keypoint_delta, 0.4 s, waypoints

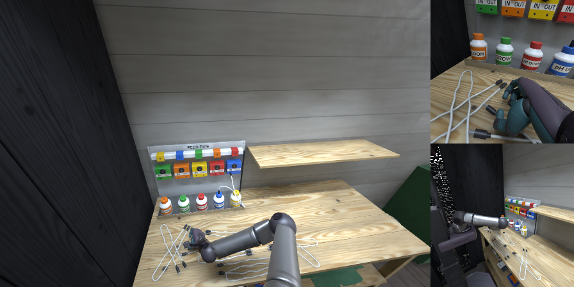R -153 901 473, -53 84 9, -4 -13 99, 13, tips 18 27 106, 18 67 108, 6 44 75, -10 40 66, -21 39 60. Base. Camera 928, 0 47 88, 100 0 0

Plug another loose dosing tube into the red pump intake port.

R502497516501497469501506479t500501500i500499500m500500500r500500499l500500500 B500500500
